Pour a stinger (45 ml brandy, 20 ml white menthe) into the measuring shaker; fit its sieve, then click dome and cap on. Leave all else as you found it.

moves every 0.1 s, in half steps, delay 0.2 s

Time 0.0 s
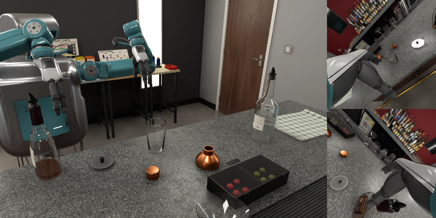C522 R422556415500600500548500413096t515488623i521606624m504606625e342532420 L477557495500600500452500588096t515512623i521394624m504394625e477557569

hold
R500496500 L500496500
R500484500e496476505 L498486501e498486501
R499470503e491456508 L498470501e498470504
R498458501e491444511 L499458503e496456505
R498450501e493442512 L498450501e494442509
R500446500e494442513 L500448500e493438512
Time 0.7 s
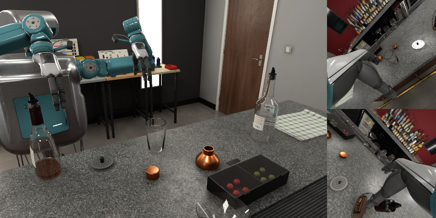C522 R421551415500600500548500413096t515488623i521606624m504606625e341524422 L477551495500600500452500588096t515512623i521394624m504394625e477551570

R500452500e495446511 L502452499e494446509
R500456500e496450508 L500456500e496450508
R500454500e496450508 L500454500e496446508
R500456500e497450507 L501456497e496448508
R500458500e497450507 L502456499e497450507
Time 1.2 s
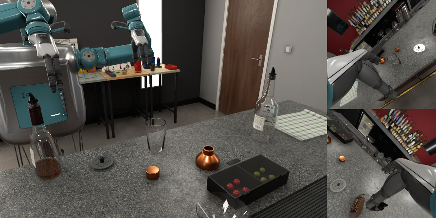C522 R421539415500600500548500413096t515488623i521606624m504606625e340512424 L477539495500600500452500588096t515512623i521394624m504394625e475538572

R502456499e497450507 L500454500e496448508
R502454499e497450507 L500454500e496446508
R500454500e497450507 L500454500e496446508
R499460498e496452505 L500460500e498454504
R499472498e496460501 L501472497e503472498
